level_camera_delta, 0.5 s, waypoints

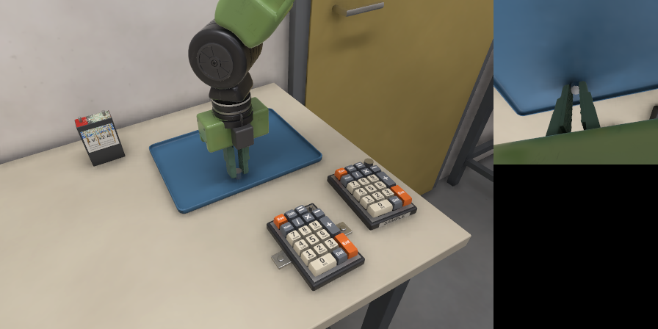R -39 441 492, 0 100 0, 90 0 44, 13. Base. Camera 452, -3 65 76, 100 5 0

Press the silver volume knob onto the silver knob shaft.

R510479492500500500487 B500500500
